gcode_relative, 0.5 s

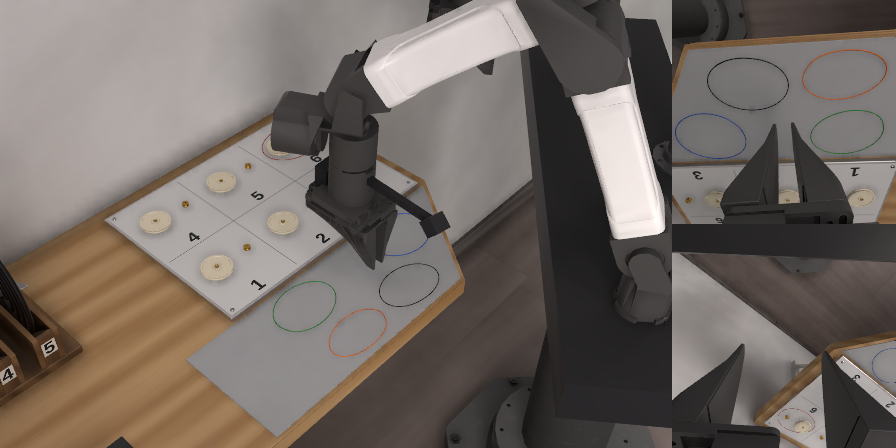R 249 -88 968, -1 -3 -100, 6 100 -3, 75. L 391 262 865, 3 -5 -100, 57 82 -3, 14. Camera 354 1035 1622, 8 -74 -67, -99 -11 0

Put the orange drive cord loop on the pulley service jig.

T2 G91 G1 X-13.1 Y37.4 Z-29.0 A1.0 B2.2 C0.2 S13.9
